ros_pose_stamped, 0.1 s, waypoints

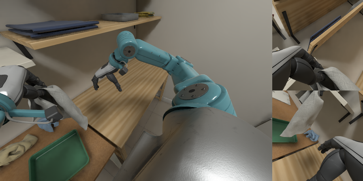R 410 -260 332, 0 0 -100, 88 47 0, 96, tips 15 -12 123, 21 105 124, 4 107 125. L 466 -70 442, 58 -27 -77, -69 33 -64, 0, tips 15 -37 125, 22 -51 126, 5 -50 126. Base. Head -55 43. Camera 109 -69 626, 42 -60 -68, -82 -57 0
right_pose: {position: {x: 0.4097, y: -0.2601, z: 0.3325}, orientation: {x: -0.514, y: -0.858, z: -0.002, w: 0.001}}
right_gripper: {position: 0.0960}
right_thumb: {thumb_x: 0.0153, thumb_y: -0.0124, thumb_z: 0.1228}
right_index: {index_x: 0.0208, index_y: 0.1054, index_z: 0.1238}
right_middle: {middle_x: 0.0042, middle_y: 0.1067, middle_z: 0.1248}
left_pose: {position: {x: 0.4660, y: -0.0699, z: 0.4419}, orientation: {x: -0.504, y: 0.793, z: -0.289, w: 0.183}}
left_gripper: {position: 0.0000}
left_thumb: {thumb_x: 0.0150, thumb_y: -0.0370, thumb_z: 0.1252}
left_index: {index_x: 0.0224, index_y: -0.0505, index_z: 0.1258}
left_middle: {middle_x: 0.0053, middle_y: -0.0502, middle_z: 0.1264}
base: {forward: 0.0000, left: 0.0000, turn_left: 0.000}
head: {pan: -0.961, tilt: 0.750}

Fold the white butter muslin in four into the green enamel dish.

right_pose: {position: {x: 0.4099, y: -0.2593, z: 0.3325}, orientation: {x: -0.513, y: -0.858, z: -0.002, w: 0.001}}
right_thumb: {thumb_x: 0.0154, thumb_y: -0.0125, thumb_z: 0.1227}
right_index: {index_x: 0.0207, index_y: 0.1055, index_z: 0.1237}
right_middle: {middle_x: 0.0041, middle_y: 0.1068, middle_z: 0.1248}
left_pose: {position: {x: 0.4655, y: -0.0700, z: 0.4412}, orientation: {x: -0.505, y: 0.792, z: -0.290, w: 0.185}}
left_gripper: {position: 0.0009}
left_thumb: {thumb_x: 0.0189, thumb_y: -0.0705, thumb_z: 0.1094}
left_index: {index_x: 0.0177, index_y: -0.0269, index_z: 0.1138}
left_middle: {middle_x: 0.0050, middle_y: -0.0379, middle_z: 0.1194}
base: {forward: 0.0060, left: -0.0836, turn_left: 0.022}
head: {pan: -0.955, tilt: 0.750}
